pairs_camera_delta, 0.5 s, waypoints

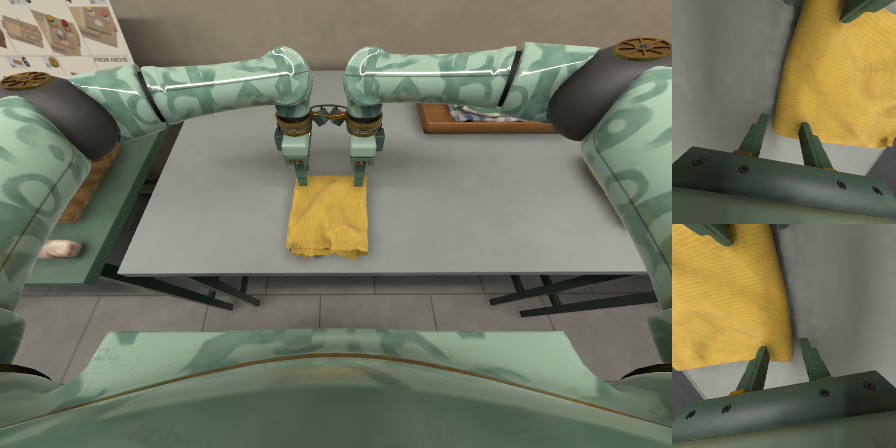R 53 -121 542, 1 56 83, 1 -83 56, 43. L -78 -123 545, 0 56 83, 0 83 -56, 43. Base. Head 0 63. Camera 1269, 0 -45 -89

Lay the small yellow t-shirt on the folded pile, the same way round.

R: position x=-1 y=+16 z=+22 | L: position x=+0 y=+14 z=+21 | base forward=+0 left=+0 turn_left=+0.0
